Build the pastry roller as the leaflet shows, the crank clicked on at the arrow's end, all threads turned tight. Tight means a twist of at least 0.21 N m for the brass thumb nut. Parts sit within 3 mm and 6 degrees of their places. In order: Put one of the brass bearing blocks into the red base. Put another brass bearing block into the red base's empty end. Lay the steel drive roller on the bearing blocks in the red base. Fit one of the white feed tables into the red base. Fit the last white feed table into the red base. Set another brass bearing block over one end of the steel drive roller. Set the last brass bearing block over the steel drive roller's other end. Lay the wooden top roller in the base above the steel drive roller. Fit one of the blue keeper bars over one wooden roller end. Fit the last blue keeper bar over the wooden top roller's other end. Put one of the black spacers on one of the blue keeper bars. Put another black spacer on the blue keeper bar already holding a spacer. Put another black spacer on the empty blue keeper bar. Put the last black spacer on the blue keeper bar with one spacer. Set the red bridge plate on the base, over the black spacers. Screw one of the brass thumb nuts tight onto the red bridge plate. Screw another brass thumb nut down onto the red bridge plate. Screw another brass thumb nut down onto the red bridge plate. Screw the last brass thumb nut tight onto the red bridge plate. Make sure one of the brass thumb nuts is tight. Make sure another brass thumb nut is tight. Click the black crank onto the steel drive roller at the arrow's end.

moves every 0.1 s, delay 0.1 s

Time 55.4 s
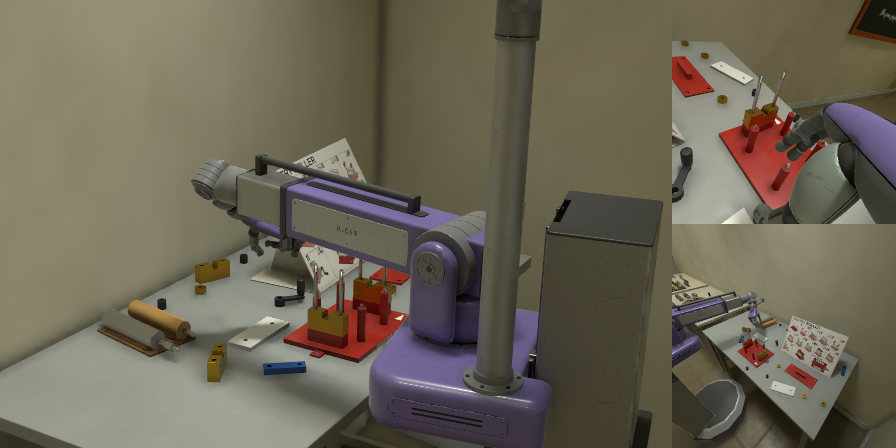C519 R472693758505594533600494504055t515511622i524581623m506582623r491531578l481533570e464648722

R450517489492483499500t500508499i499496500m500495499r500499498l501500499
R451519489492483499500t499500500i500501500m500499500r500500499l501500500
R451521488492483499500t500505500i500499500m500497500
R451521489492484499500t500498501i500502500m500503501
R452521489492484499500m500502500
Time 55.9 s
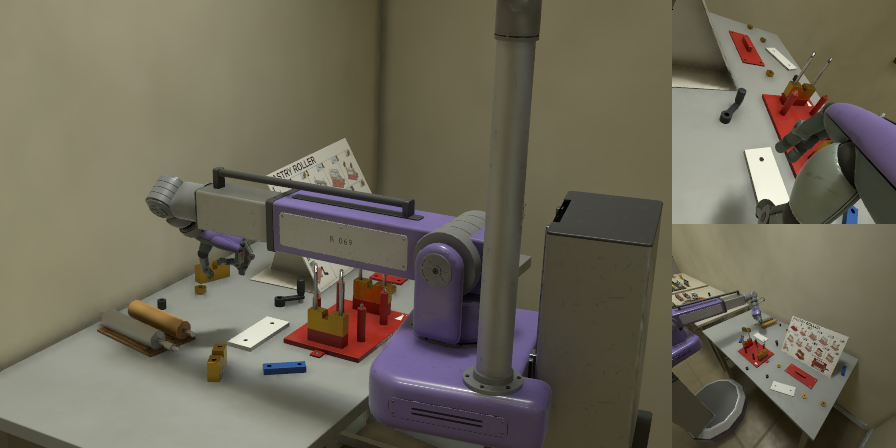C519 R446703752500598520594494534049t515516622i524581623m506579623r491531578l482532570e444654717

R452520489492484498500t500498500
R451519489492484498500
R450519489492483498500
R451517489492483498500
R453514489492484498500
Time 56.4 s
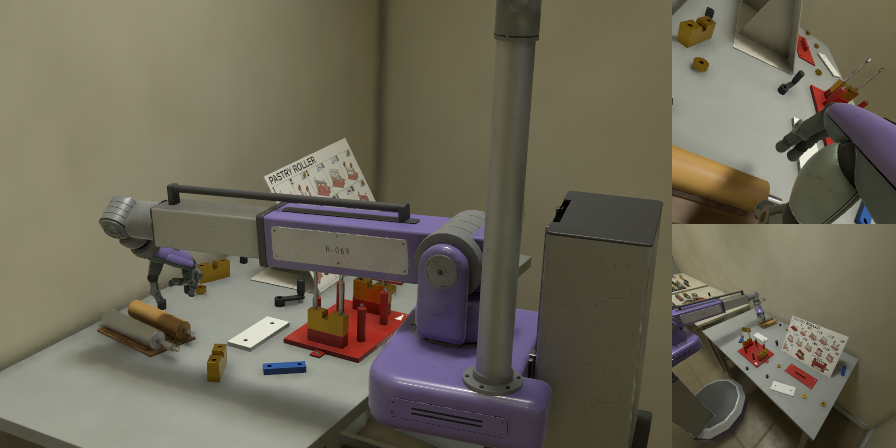C519 R420714746501600505580496560052t515514622i524581623m506581623r491531578l482532570e424662713

R458509491493486498500
R466506492495489498500
R481502496497493499500
hold
R501499500
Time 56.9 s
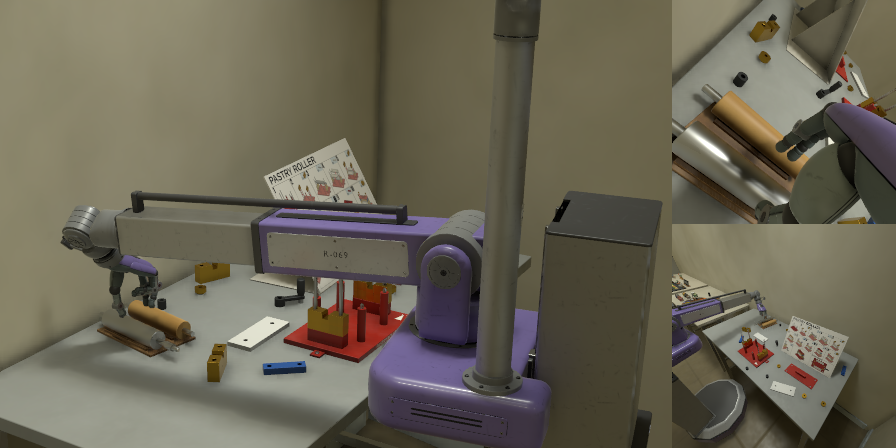C519 R403718742505600496567499575052t515514622i524581623m506581623r491531578l482532570e408665710

hold
hold
R499511504
R496522507
R496526507500501501500
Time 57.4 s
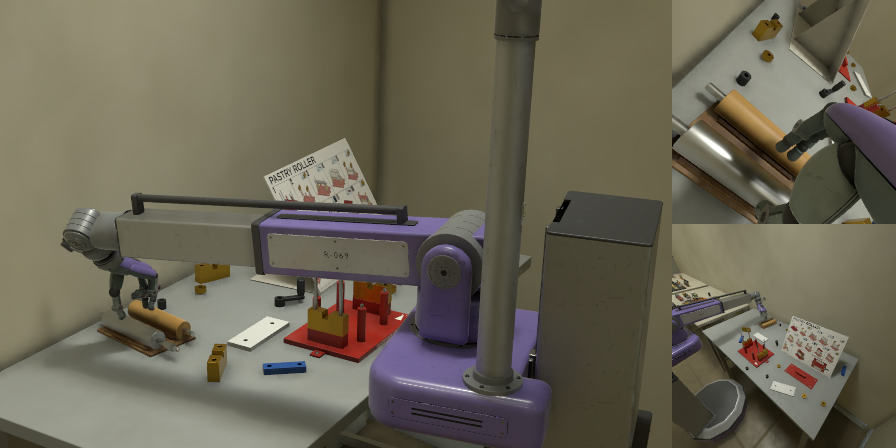C519 R402721743504600496567500575052t515514622i524581623m506581623r491531578l482532570e407666711

R497522504
R499519502
R501514501
R501507500
hold
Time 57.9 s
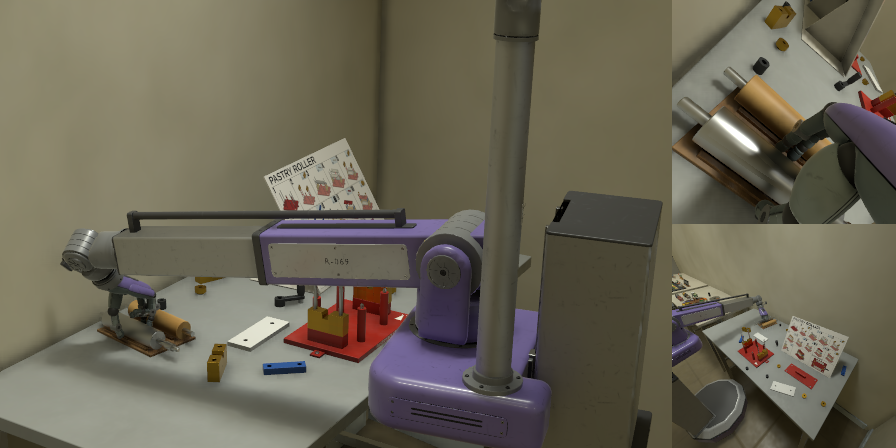C519 R401731744504600496567500574052t515514622i524581623m506581623r491531578l482532570e406676713

hold
Rt500501500i500501500m500498500
Rt500504500i500498500m500495500
hold
Rm500495500
Rm500495500
Rt500501500i500499500m500495500
